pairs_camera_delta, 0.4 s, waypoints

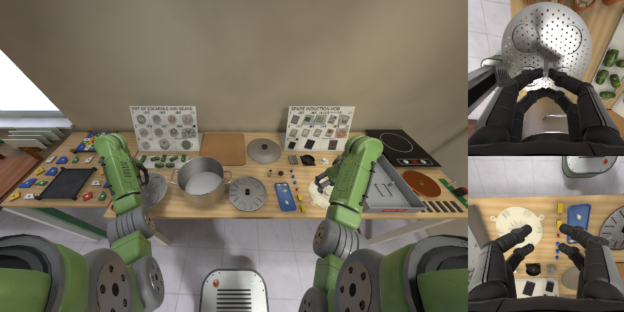R 412 140 690, 0 65 76, -100 0 0, 43, tips 18 -30 146, 18 30 146, -18 30 146, -18 -30 146. L -440 125 752, 0 65 76, -10 -76 65, 2, tips 18 8 146, 18 -10 146, -18 -5 145, -18 5 145. Base. Head 0 49. Camera 813, 0 -65 -76

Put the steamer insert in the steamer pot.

R: position x=+0 y=-2 z=-3 rotation rx=+0.1 ry=+0.0 rz=+0.0 grip=+1 thumb thumb_x=+0 thumb_y=+0 thumb_z=+0 index index_x=+0 index_y=+1 index_z=+0 middle middle_x=+0 middle_y=+1 middle_z=+0 ring ring_x=+0 ring_y=+0 ring_z=+0 | L: position x=+4 y=-61 z=-70 rotation rx=+0.0 ry=-0.1 rz=+0.1 grip=-2 thumb thumb_x=+0 thumb_y=-30 thumb_z=-20 index index_x=+0 index_y=+42 index_z=-32 middle middle_x=+0 middle_y=+37 middle_z=-29 ring ring_x=+0 ring_y=-37 ring_z=-29 | base forward=+0 left=+0 turn_left=+0.0 | head pan=-0.2 tilt=+0.0
